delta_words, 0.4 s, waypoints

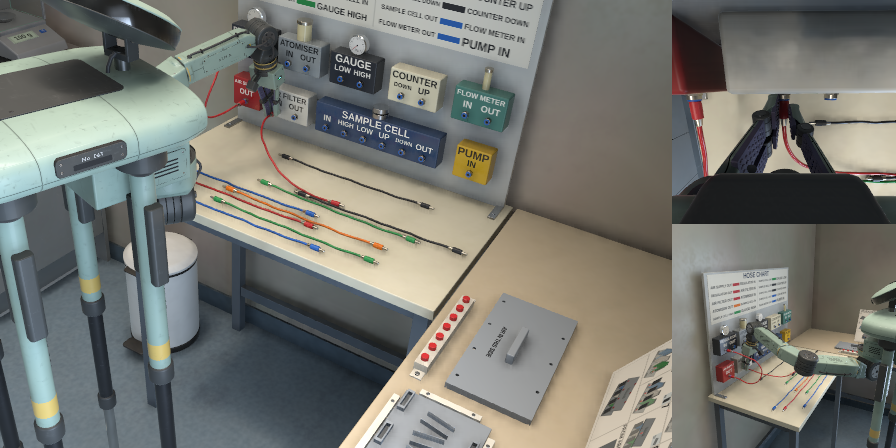R -116 867 1929, 14 96 23, 86 0 -52, 11. Base. Camera 984, 4 54 84, 100 -8 0

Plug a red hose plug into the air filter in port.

R right 7 down 1 away 10 tipaway 2 tipright 1 close 11 B500500500
